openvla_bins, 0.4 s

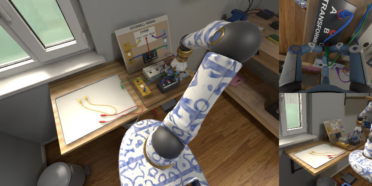R 227 -107 802, -2 54 84, -33 -80 50, 21, tips 0 -18 133, 16 9 132, -16 9 132. Base. Camera 1538, 0 -55 -84

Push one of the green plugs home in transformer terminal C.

125 126 127 128 128 128 13 128 134 128 123 125 128 133 125 128 128 128 128
